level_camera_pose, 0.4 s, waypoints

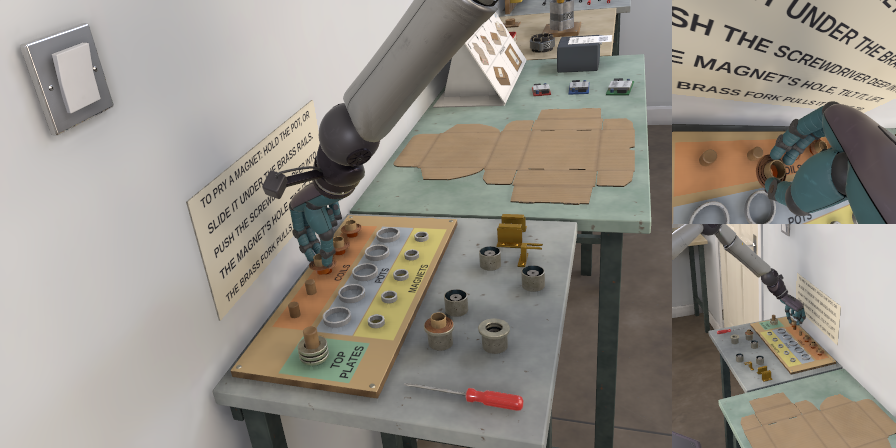R -96 479 871, 1 100 0, -55 1 83, 19, tips 15 29 125, 23 62 126, 6 65 126, -10 42 57, -22 41 52. Base. Camera 554, -7 44 89, 99 15 0
R476620468501600500445501583019t500500500i500500500m500500500r500500500l500500500 B500500500

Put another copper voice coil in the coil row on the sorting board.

R469625472501600500452500588004t500508498i499497499m500494498
